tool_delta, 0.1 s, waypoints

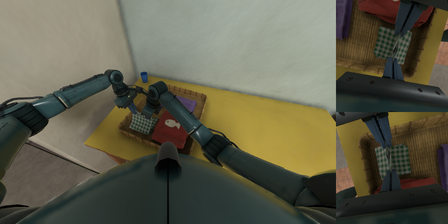R -109 481 375, -34 93 11, 36 2 93, 2. L -184 479 407, 24 96 -11, -37 -1 -93, 2. Base. Head 0 50. Camera 588, 0 77 64, 100 0 0

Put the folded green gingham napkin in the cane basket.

R488523527501500500498 L494477529499500500498 E500499
